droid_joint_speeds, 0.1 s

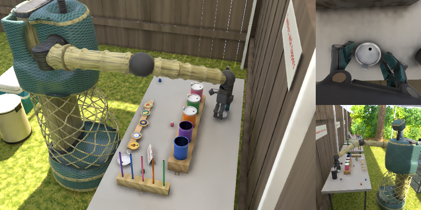R joints 98 3 53 53 120 68 55, 953 50 25, 0 0 -100, 24 97 0, 83. Torso joints 562. Base. Camera 1066 -1313 1147, -27 73 -63, 94 34 -1

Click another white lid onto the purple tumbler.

[0.00, 0.00, 0.00, 0.00, 0.00, 0.00, 0.00, 0.48, 0.000, 0.000, 0.000, 0.00]
